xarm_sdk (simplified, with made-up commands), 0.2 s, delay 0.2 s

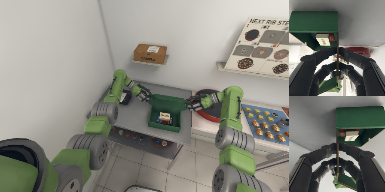R 647 -189 149, 5 78 -62, -100 7 0, 0, tips 18 -5 146, 18 8 146, -18 7 146, -18 -6 147. L 660 75 150, -6 -78 -63, 100 -8 1, 0, tips 18 8 146, 18 -5 146, -18 -5 147, -18 8 146. Base. Camera 116 13 748, 68 12 -72, 18 -98 0
right.set_servo_cartesian([646.7, -188.7, 149.2, -179.8, 51.4, -93.6])
right.set_gripper_position(0)
right.move_thumb(18.4, -5.1, 145.6)
right.move_index(18.4, 7.6, 146.5)
right.move_middle(-18.4, 6.6, 146.2)
right.move_ring(-18.4, -6.1, 146.8)
left.set_servo_cartesian([660.5, 75.2, 149.9, 179.5, 51.2, 85.2])
left.set_gripper_position(0)
left.move_thumb(18.1, 7.7, 146.0)
left.move_index(18.4, -5.3, 146.3)
left.move_middle(-18.4, -4.7, 146.7)
left.move_ring(-18.4, 8.2, 146.1)
base.move(0.0, 0.0, 0.0)

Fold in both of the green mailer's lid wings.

right.set_servo_cartesian([638.4, -186.6, 149.0, -179.0, 51.2, -106.0])
right.move_thumb(17.9, 14.6, 133.7)
right.move_index(18.4, -24.5, 126.5)
right.move_middle(-18.4, -23.2, 127.3)
right.move_ring(-18.4, 26.5, 125.6)
left.set_servo_cartesian([651.2, 74.7, 149.8, 178.9, 51.0, 99.1])
left.move_thumb(18.1, -12.9, 134.3)
left.move_index(18.4, 25.7, 126.7)
left.move_middle(-18.4, 26.5, 126.0)
left.move_ring(-18.4, -23.0, 127.2)
base.move(-0.1, -0.1, 0.0)
